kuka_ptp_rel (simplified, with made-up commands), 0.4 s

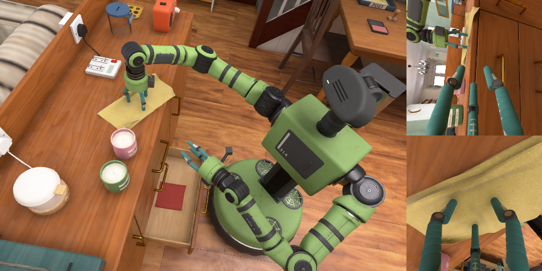R joints 106 72 -87 68 88 -109 -118, 445 -538 598, 0 0 -100, -92 -40 0, 69. L joints 65 12 -75 106 59 -25 140, 405 -246 602, 10 -98 -18, -66 7 -75, 41. Torso joints 457. Camera 713 75 1383, -41 -37 -83, -79 59 13

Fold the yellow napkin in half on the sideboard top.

R: PTP_REL {A1 -0.49, A2 0.66, A3 0.84, A4 1.01, A5 -0.17, A6 -0.28, A7 -12.15}
R: GRIP(68.9)
